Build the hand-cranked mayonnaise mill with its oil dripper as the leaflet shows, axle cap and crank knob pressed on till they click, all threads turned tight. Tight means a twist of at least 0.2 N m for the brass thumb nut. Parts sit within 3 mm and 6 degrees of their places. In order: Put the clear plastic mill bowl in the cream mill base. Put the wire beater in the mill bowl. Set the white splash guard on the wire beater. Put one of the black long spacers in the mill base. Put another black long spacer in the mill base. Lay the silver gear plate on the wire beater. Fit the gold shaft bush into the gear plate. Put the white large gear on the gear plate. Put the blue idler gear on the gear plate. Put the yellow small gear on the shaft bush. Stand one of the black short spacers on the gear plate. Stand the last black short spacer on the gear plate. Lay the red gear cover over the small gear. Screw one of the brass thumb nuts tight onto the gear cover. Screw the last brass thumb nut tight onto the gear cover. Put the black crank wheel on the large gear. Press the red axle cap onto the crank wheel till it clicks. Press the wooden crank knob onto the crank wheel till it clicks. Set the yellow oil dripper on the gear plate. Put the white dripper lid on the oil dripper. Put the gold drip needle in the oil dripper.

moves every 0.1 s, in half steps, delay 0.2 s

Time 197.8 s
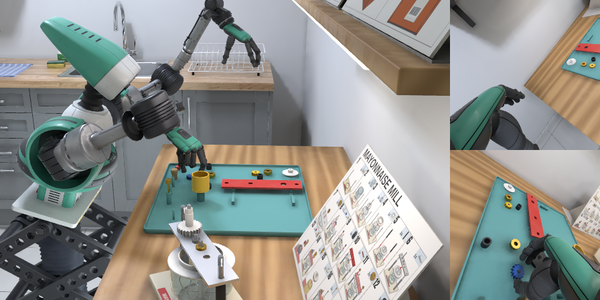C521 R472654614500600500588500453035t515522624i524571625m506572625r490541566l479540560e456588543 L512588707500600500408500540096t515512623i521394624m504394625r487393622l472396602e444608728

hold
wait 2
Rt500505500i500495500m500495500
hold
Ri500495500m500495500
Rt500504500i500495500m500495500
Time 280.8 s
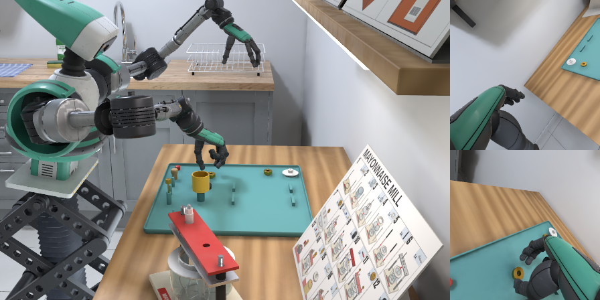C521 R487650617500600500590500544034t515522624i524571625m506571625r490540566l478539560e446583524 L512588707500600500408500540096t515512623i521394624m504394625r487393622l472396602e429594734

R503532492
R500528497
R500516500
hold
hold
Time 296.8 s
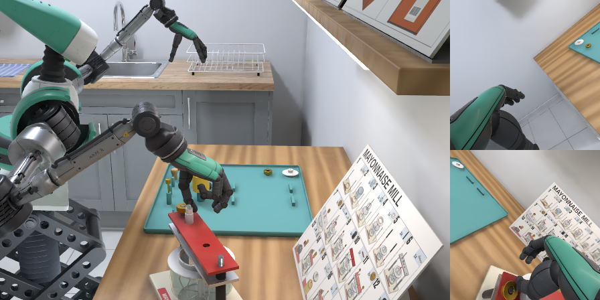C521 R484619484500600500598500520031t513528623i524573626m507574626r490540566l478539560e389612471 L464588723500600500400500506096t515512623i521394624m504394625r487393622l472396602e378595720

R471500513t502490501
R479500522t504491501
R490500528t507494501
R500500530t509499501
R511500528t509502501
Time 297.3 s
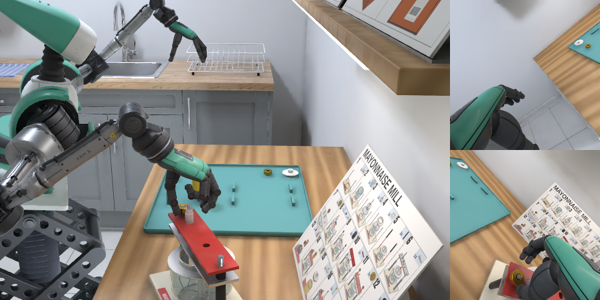C521 R478619485500600500598500520043t508515624i524573626m507574626r490540566l478539560e384614472 L464588722500600500400500506096t515512623i521394624m504394625r487393622l472396602e377594720

R520500522t508506500
R526500511t505509500
R528500499t502511499
R523500487t499508499
R517500480t496507499
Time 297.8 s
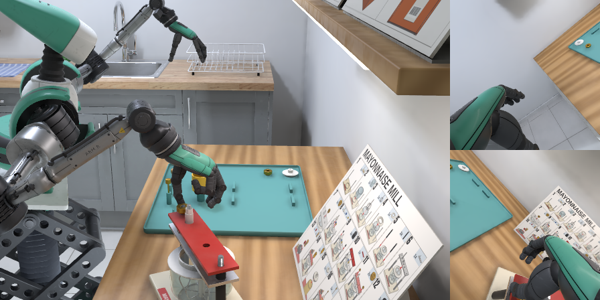C521 R482619490500600500598500520044t519515625i524573626m507574626r490540566l478539560e386612471 L464588723500600500400500506096t515512623i521394624m504394625r487393622l472396602e377594720

R506500473t495503500e506504500
R497500470t494500500
R487502474t493497500
R478502479t493494501
R471502489t495492501
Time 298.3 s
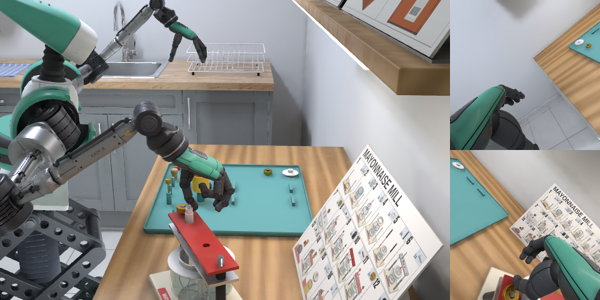C521 R485619485500600500598500520031t518527623i524573626m507574626r490540566l478539560e389611470 L464588723500600500400500506096t515512623i521394624m504394625r487393622l472396602e377595720

R467502500t497489502
R471500513t501488501
R478500523t503489501
R489500529t506493501
R500500533t508498501
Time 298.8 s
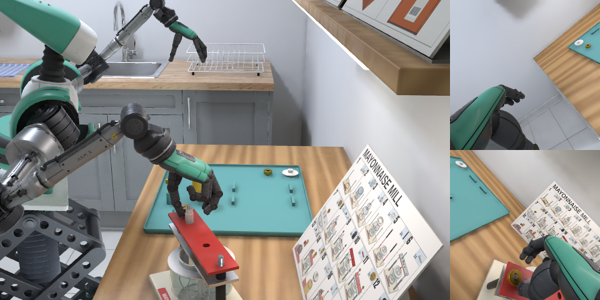C521 R479619484500600500598500520040t508519624i524573626m507574626r490540566l478539560e384613471 L464588722500600500400500506096t515512623i521394624m504394625r487393622l472396602e378594720

R511500528t508502501e514500498
R520500519t505506500
R526500509t503508500
R527500497t500508499
R523500487t498508499
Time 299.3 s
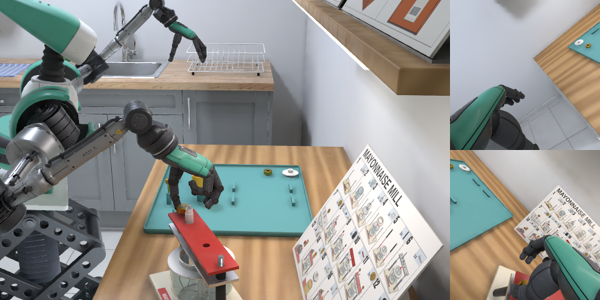C521 R481620490500600500598500520046t518513625i524573626m507574626r490540566l478539560e386613471 L464588723500600500400500506096t515512623i521394624m504394625r487393622l472396602e377595720

R517500480t496506499
R507500472t494504499
R497500470t493501500
R486502472t493498500
R477502478t494495501
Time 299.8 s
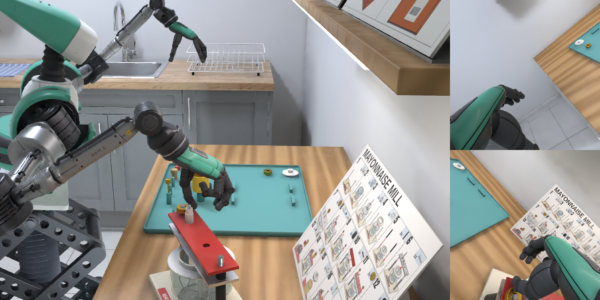C521 R486619486500600500598500520033t519526623i524573626m507574626r490540566l478539560e389611470 L464588723500600500400500506096t515512623i521394624m504394625r487393622l472396602e377594720

R471502489t495492501
R469502501t498490502e481516506
R471502513t501489502
R479502522t504489501
R489500529t507493501
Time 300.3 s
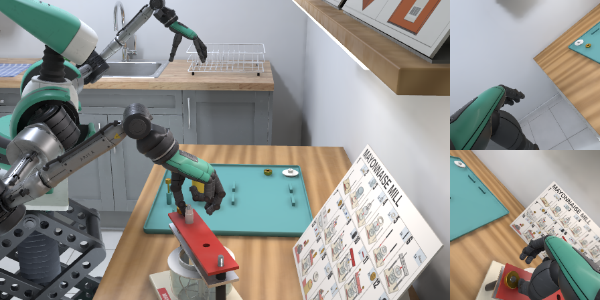C521 R480620483500600500598500520035t508524624i524573626m507574626r490540566l478539560e385613471 L464588723500600500400500506096t515512623i521394624m504394625r487393622l472396602e378595720

R498500531t509497501
R511498528t509502501
R520500519t508506500
R525500510t504508499
R526500499t501509499
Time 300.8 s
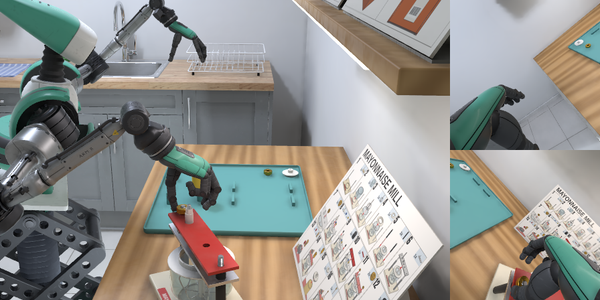C521 R480619489500600500598500520047t517511625i524573626m507574626r490540566l478539560e384613471 L464588723500600500400500506096t515512623i521394624m504394625r487393622l472396602e378595720

R523500487t498507499
R518500478
R507500472t494503500
R496502471t493500500e497510503
R486502472t492498500
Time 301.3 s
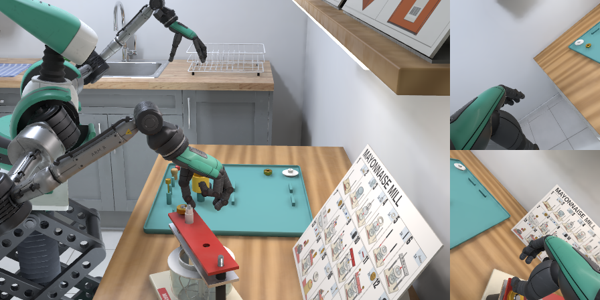C521 R485620488500600500598500520035t521523624i524573626m507574626r490540566l478539560e389611470 L464588723500600500400500506096t515512623i521394624m504394625r487393622l472396602e378595720

R478502479t493494501
R471502489t495492501
R469502501t498490502
R472500514t501489501
R479500522t504491501
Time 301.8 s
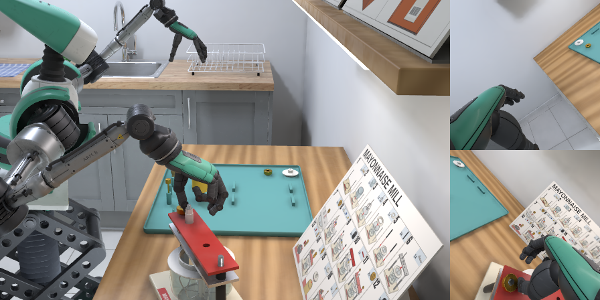C521 R482620483500600500598500520033t510526623i524573626m507574626r490540566l478539560e386613471 L464588723500600500400500506096t515512623i521394624m504394625r487393622l472396602e377594720

R486500518t507494501
Rt509498501
Rt508502501
Rt505504500
Rt503505500
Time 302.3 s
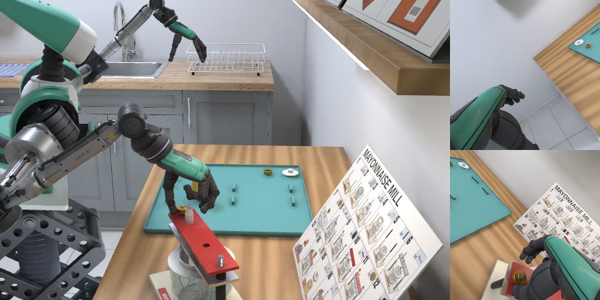C521 R478620485500600500598500520045t514513625i524573626m507574626r490540566l478539560e383614472 L464588723500600500400500506096t515512623i521394624m504394625r487393622l472396602e377594720

Rt502506499
R501500507t501507499
R503500519t501508499
R510498523t500509499
R519498524t501510499
R525500515t500511499
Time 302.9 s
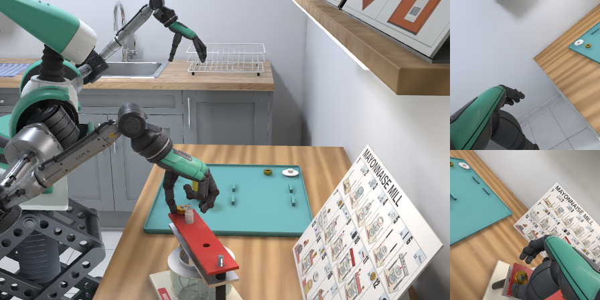C521 R478620487500600500598500520044t516515625i524573626m507574626r490540566l478539560e383614472 L464588723500600500400500506096t515512623i521394624m504394625r487393622l472396602e377594720

R530500503
R527500492t497507499e524498497
R522500483t496503499e520500498
R511500477t496500500
R503500473t499496501
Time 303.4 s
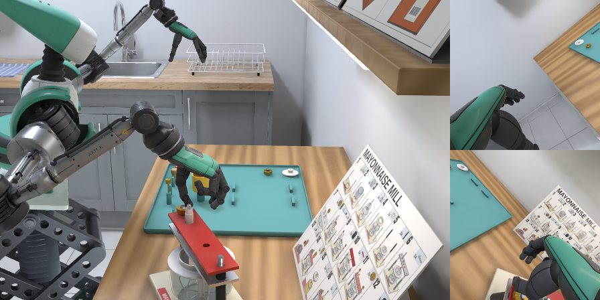C521 R483620490500600500598500520034t518525624i524573626m507574626r490540566l478539560e388612471 L464588723500600500400500506096t515512623i521394624m504394625r487393622l472396602e377594720

R491500475t500494501
R484500479t500493501
R475500485t499491501
R469500496t499488502
R468502507t501487502
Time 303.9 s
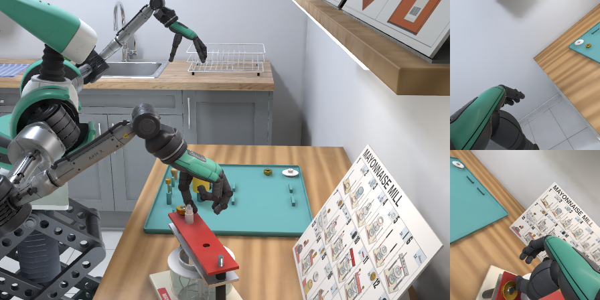C521 R484620484500600500598500520030t515528623i524573626m507574626r490540566l478539560e388612471 L464588723500600500400500506096t515512623i521394624m504394625r487393622l472396602e377594720

R474500518t504487502
R484498527t507491501
R494500532t508496500
R507500529t505501500
R516500521t503504500
